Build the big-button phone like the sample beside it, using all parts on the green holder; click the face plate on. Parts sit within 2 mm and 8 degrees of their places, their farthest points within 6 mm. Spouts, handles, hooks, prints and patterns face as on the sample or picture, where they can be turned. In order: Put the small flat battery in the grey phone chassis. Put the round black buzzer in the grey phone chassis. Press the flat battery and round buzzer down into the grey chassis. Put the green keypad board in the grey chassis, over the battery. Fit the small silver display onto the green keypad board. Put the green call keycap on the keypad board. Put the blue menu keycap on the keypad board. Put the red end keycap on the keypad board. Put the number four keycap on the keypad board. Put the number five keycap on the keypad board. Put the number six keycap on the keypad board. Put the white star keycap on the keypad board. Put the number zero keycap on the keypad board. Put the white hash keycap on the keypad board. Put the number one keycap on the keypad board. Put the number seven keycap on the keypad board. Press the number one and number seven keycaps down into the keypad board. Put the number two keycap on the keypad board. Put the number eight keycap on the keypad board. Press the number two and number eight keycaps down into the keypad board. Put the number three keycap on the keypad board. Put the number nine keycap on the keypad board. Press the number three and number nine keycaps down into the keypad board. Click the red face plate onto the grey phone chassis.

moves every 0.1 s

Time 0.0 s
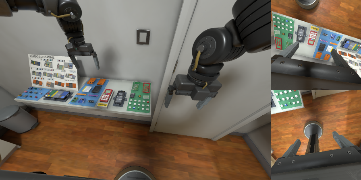C544 R545572301500600500600500493110e606491287 L432568365500600500400500508110e408495307

hold
B500500496
B500500485
B500500469
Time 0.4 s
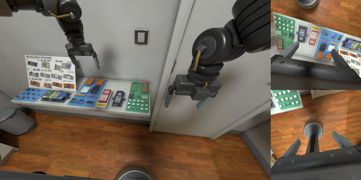C544 R545572301500600500600500493110e606491288 L432568365500600500400500507110e407495306

R502500499 L503499500 B500500455
L505499500 B500500444
B500500436
R502500499 L502500500 B500500430
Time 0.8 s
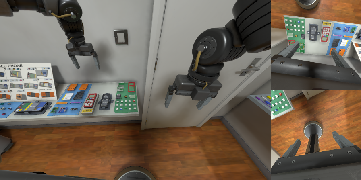C544 R545572301500600500600500493110e604491289 L432568365500600500400500508110e405495304

B500500430
B500500432
B500500437
B500500446
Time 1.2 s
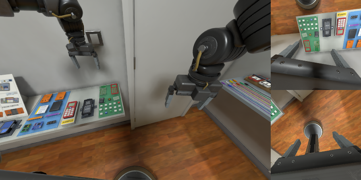C544 R545572300500600500600500493110e605491289 L432568365500600500400500508110e406495305

R499500500 B500500457
L498500499 B500500471
L497500499 B500500487
R497499500 L496500499
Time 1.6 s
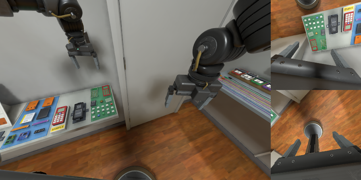C544 R545572301500600500600500493110e606491287 L432568365500600500400500508110e407495307

hold
L498500500
hold
hold
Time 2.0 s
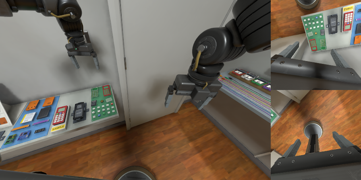C544 R545572301500600500600500493110e606491287 L432568365500600500400500508110e408495307

R501500500
hold
hold
L497506498500504500500
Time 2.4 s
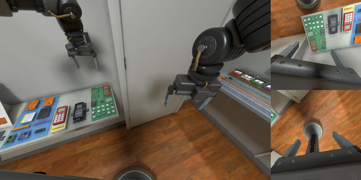C544 R545572301500600500600500493110e606491287 L432568365500600500400500508110e408495307

L495513495500508500500
L491525491500515500500
L486535487500521500500
L483544484500527500500
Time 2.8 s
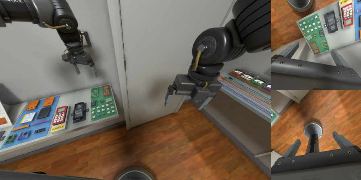C544 R545572301500600500600500493110e606491287 L427579361500600500405500531110e400499306

L481548482500529499500
L481550482500531500500e467527499
L482549482500531500500e468532500
L482549482500531500500e469535500
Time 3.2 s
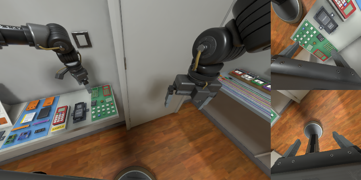C544 R545572301500600500600500493110e606491287 L420600354500600500428500569110e386510306

L482549482500530500500e471536499
L482547483500528500500e475535498
L484541485500525500500e478533497
L489530489500519500500e483527497
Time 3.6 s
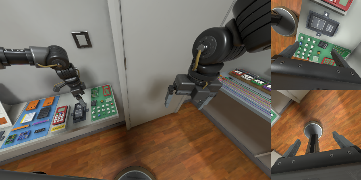C544 R545572301500600500600500493110e606491287 L413618347500600500459500591110e376524305

L493518493500512500500e490517498
L497509496500506500500
hold
hold
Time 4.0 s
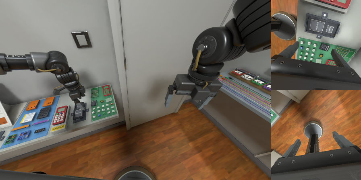C544 R545572301500600500600500493110e606491287 L411621346500600500466500594110e373528304

hold
L502510510500501500460
L505521520500503500460
L507532530500505500460
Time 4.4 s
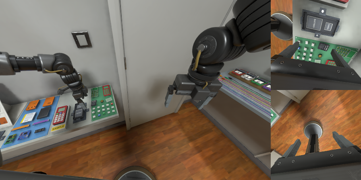C544 R545571301500600500600500493110e606491287 L413627351500600500469500595103e376531308

L508536534500506500500e522529525
L507535532501506500465
L505529525501504500500
L503521515501502500500
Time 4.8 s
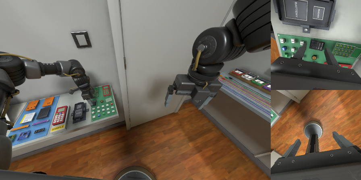C544 R545572301500600500600500493110e606491286 L415640363500600500475501597061e385541316

L501515505
L501508500
L500503499
hold
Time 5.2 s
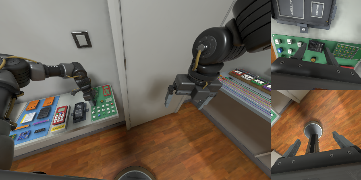C544 R545572301500600500600500493110e606491287 L415643363500600500476500597061e386544318

L500500500
hold
L500501500
L500504500
L500507501
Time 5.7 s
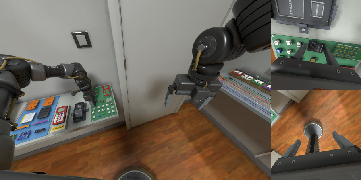C544 R545572301500600500600500493110e606491287 L415644363500600500476500597061e386544318

L500507501
L500505500
hold
hold
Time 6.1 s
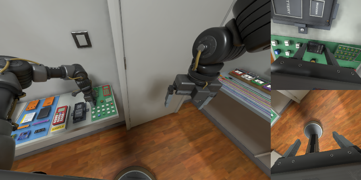C544 R545572301500600500600500493110e606491287 L415646363500600500476500597061e386546319

L500499500500501500487
hold
L500500500
hold
L500499500
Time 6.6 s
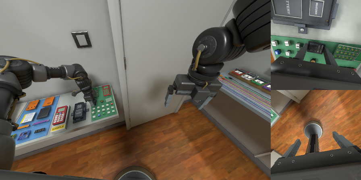C544 R545572301500600500600500493110e606491287 L415646364500600500476500597055e386546319

L500494500
L499489498500499500490
L494485491
L488484483500498500500
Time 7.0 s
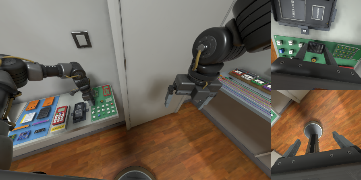C544 R545572301500600500600500493110e606491286 L414642361500600500475500597054e384543317

L480486472500497500500
L474488463500495500500e465490471
L470491458499495500500e463492467
L472494459499495500500e465497466
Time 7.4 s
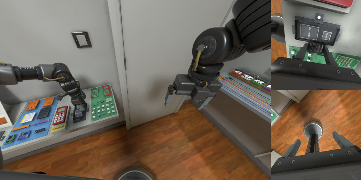C544 R545572301500600500600500493110e606492287 L403637347500600500469500595054e371540306

L477500466499496500500e473501472
L484505475500497500500e482505480
L492508488e489507489
L497510495e496510497
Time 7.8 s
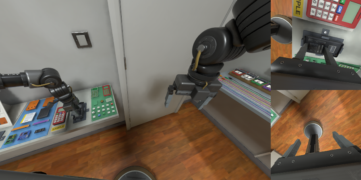C544 R545572301500600500600500493110e606492287 L398640338500600500466500594054e362542297

L499506500
hold
hold
hold
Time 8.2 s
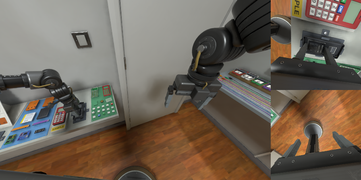C544 R545572301500600500600500493110e606491287 L397641338500600500466500594054e362543297

hold
L500502500
L500504500
L500505500
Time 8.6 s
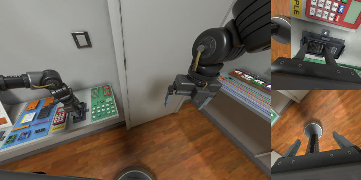C544 R545572301500600500600500493110e606491287 L397642338500600500466500594054e362544297

L501504500
hold
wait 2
L500500500500500500510
L500500500500500500505
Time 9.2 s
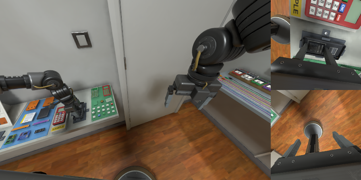C544 R545572301500600500600500493110e606491287 L398642338500600500466500594054e362544297

hold
hold
L500499499
L500494499
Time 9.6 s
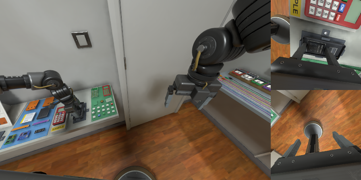C544 R545572301500600500600500493110e606491287 L397642338500600500466500594064e362544297

L501489500500500500468
L508489505
L516494513
L527499525
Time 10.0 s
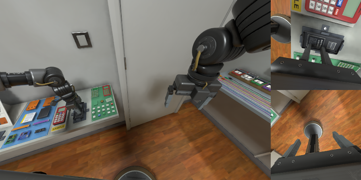C544 R545572301500600500600500493110e606491287 L402639342500600500466500594032e364542300

L537502535
L543503539
L544504539
L543505538e548504534
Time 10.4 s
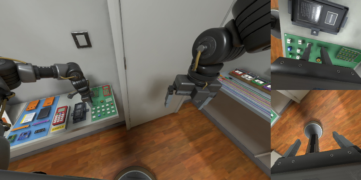C544 R545572301500600500600500493110e606491286 L418640357500600500466500594032e380543314

L542506537500500500500e550504531
L532506529
L522506520
L511506510
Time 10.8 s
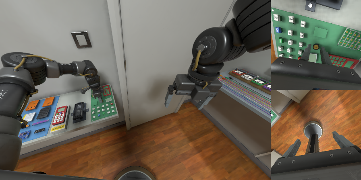C544 R545572301500600500600500493110e606491286 L430643368500600499466501594032e397545324

L503506503
hold
L499501499
hold
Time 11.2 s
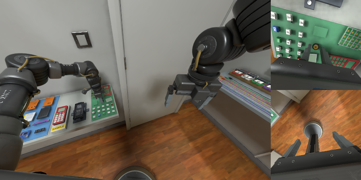C544 R545572301500600500600500493110e606491287 L431644368500600500466500594032e398546325

hold
hold
L500504500
L500508500
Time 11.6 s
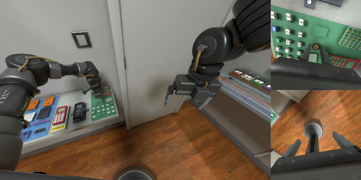C544 R545572301500600500600500493110e606491287 L431645368500600500466500594032e398547325

L500507500
hold
L501500500
L501499499500500500485
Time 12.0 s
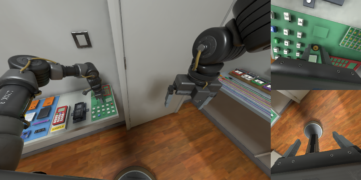C544 R545572301500600500600500493110e606491287 L431646368500600500466500594032e399548325

hold
hold
hold
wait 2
L500499500500500500492
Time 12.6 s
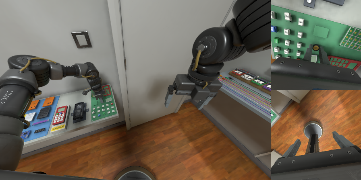C544 R545572301500600500600500493110e606491287 L431646368500600500466500594023e399548325

L500495500
L499490499
L492489496
L483492493
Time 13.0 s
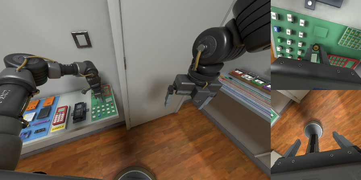C544 R545572301500600500600500493110e606491286 L430643368500600500466500594023e397546324

L468493487
L457492482e463491479
L450492479e459490474
L450493479e462491473
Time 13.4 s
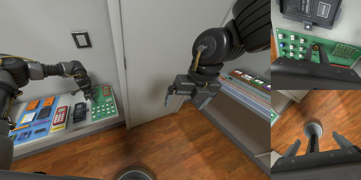C544 R545572301500600500600500493110e606491287 L414640361500600500466500594023e383543316

L451495479
L453496480
L463499484
L475502489
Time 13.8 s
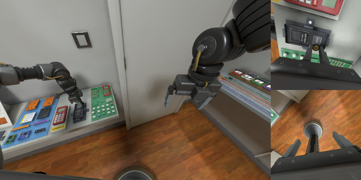C544 R545572301500600500600500493110e606491287 L396639354500600500466500594023e370542305

L487505494
L496507499
L500505500
hold
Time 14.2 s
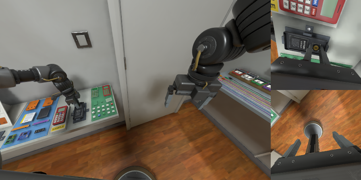C544 R545572301500600500600500493110e606491287 L392641352500600499466500594023e368543304

hold
hold
L501501500
L501502501
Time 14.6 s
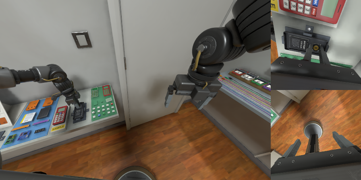C544 R545572301500600500600500493110e606491287 L393641352500600500466500594023e368543304

L501504501
L501504500
L500502499501500500500
hold
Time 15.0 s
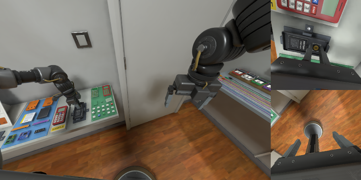C544 R545572301500600500600500493110e606491287 L393642352500600500466500594023e368544304

L500500500
hold
hold
hold
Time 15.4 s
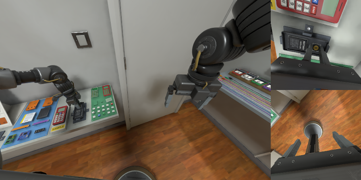C544 R545572301500600500600500493110e606491287 L393642352500600500466500594023e368544304

L500500499500500500510
L500500499500500500506
hold
hold
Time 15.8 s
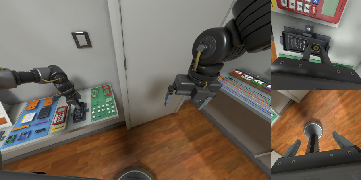C544 R545572301500600500600500493110e606491287 L393642352500600500466500594029e368544304

L500499500
L500495500
L501492498
L505493487
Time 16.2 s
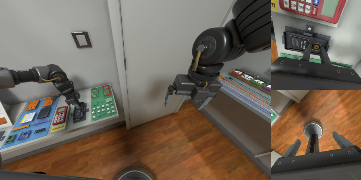C544 R545572301500600500600500493110e606491287 L393641351500600500466500594029e368543303

L508496476500500500521
L506499480
L503500491
hold
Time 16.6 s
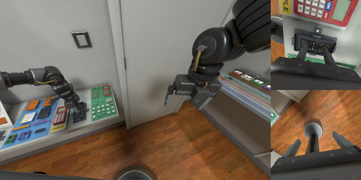C544 R545572301500600500600500493110e606491287 L395640345500600501466499594050e365543300

hold
L500503501
L500506500
L500508499
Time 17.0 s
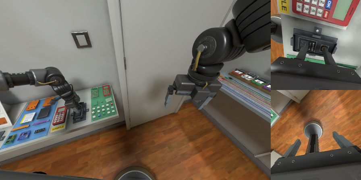C544 R545572301500600500600500493110e606491287 L395642345500600500466500594050e365544300

L499509500
L499512501
L498517501
hold
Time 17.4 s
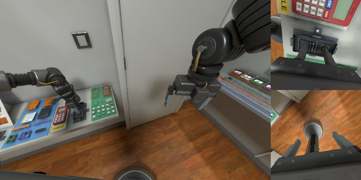C543 R545572301500600501600500493110e605492288 L394642347500600500466500594049e364545302

L498517501
hold
hold
hold
L499508500
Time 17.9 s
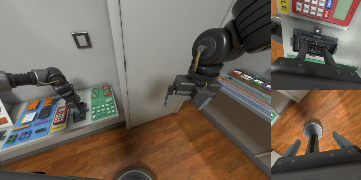C543 R545572301500600500600500493110e605492288 L394642347500600500466500594049e365545302

L499499500
L500494500
L501491501501501500515
L504490507501509500500
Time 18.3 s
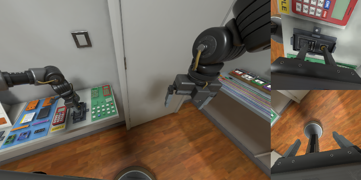C544 R545572301500600500600500493110e606491286 L395640346500600500467500595058e365544300

L507492518500521500500
L512497535500538500500
L515501549500552500500
L518503556500560500500
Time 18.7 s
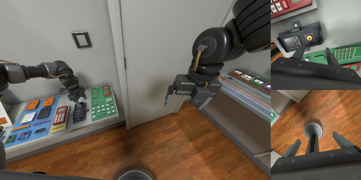C544 R545572301500600500600500493110e606491287 L400639361501600500525500597065e374542309

L519504556501561500500
L519506555501561500500
L517507552501558500500
L514507543501548501500
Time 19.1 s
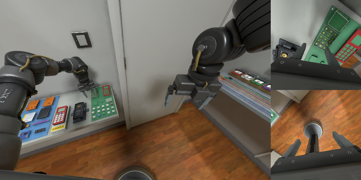C544 R545572301500600500600500493110e606491287 L407641383501600499588500547065e397545324

L510509531501533501500e541521518
L505509516501517500500e521520508
L501507505e506513503
L498503500
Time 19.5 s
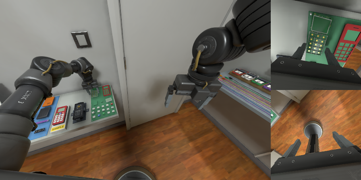C544 R545572301500600500600500493110e606491286 L409644388500600500596500527065e409552329

L499501499
hold
hold
hold
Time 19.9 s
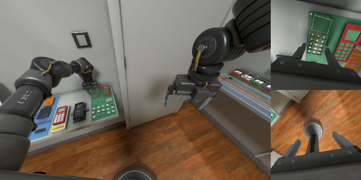C544 R545572301500600500600500493110e606491287 L409644388500600500596500527065e408552329

L500503499
L500506498
hold
L500502500
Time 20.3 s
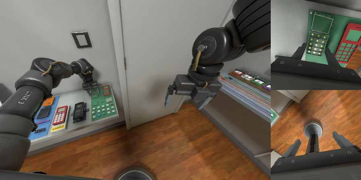C544 R545572301500600500600500493110e606491287 L409646388500600500596500527065e408553329

hold
L500500500500500500486
hold
hold
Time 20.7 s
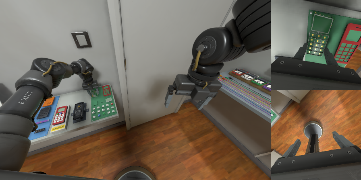C544 R545572301500600500600500493110e606491287 L409646388500600500596500527057e408553329

hold
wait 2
L500497500500500500490
L500492500e499499500
L499490495e491497496
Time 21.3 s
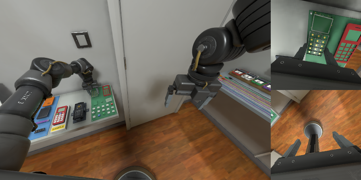C544 R545572301500600500600500493110e606491287 L409645388500600500596500527057e408553329

L497491488e480493493
L495492476499499500500
L492490461500498500500
L490490450500498500500
